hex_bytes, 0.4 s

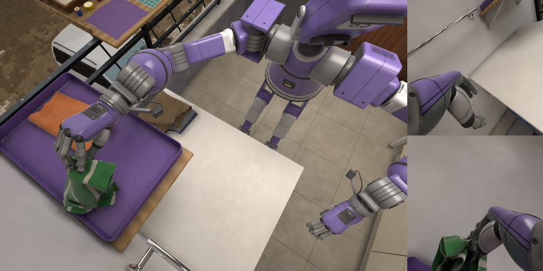R -266 418 117, -44 58 -69, -31 -82 -49, 0, tips 15 32 125, 24 44 124, 4 47 125, -12 47 122. L 379 777 23, -11 99 -8, 80 14 58, 53, tips 15 -13 124, 21 -80 125, 4 -80 126, -13 -81 121. Base. Camera 1739, -1 92 40, 100 1 0

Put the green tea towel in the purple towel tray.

8135287C6A93811811FFF800800800800800800800800800800800800800800800800800800735800800800800800800800800800800800800800800800
